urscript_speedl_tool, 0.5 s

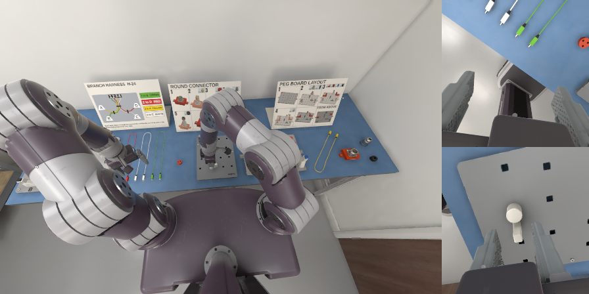R -50 788 353, 1 100 0, -7 0 100, 39. L -375 650 265, 0 100 0, 85 0 53, 94. Base. Camera 876, 0 87 49, 100 0 0

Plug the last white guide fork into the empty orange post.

speedl(in_tool([0.002, -0.002, 0.040, 0.00, 0.00, -0.02]), a=5) # right
rq_move(149) # right
speedl(in_tool([0.000, 0.000, 0.000, 0.00, 0.00, 0.00]), a=5) # left
rq_move(0) # left
set_base([0.000, 0.000, 0.000])
